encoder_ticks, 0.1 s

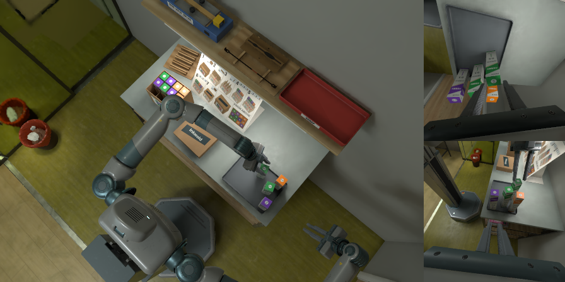R joints 89 78 -79 83 -56 96 -82, 524 -508 263, -2 57 -82, 100 4 0, 16. L joints 101 6 -105 90 94 -47 13, 623 -191 189, 16 -47 -87, 95 33 0, 51. Torso joints 752. Base. Camera 275 -261 1723, 17 22 -96, 68 -74 -5
3064,2934,1144,2996,1408,3140,1113,16,3192,2118,854,3070,3117,1514,2199,51,752,0,0,2048

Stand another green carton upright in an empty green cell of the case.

3064,2934,1144,2996,1408,3140,1113,16,3181,2117,847,3071,3101,1524,2207,51,752,0,0,2048
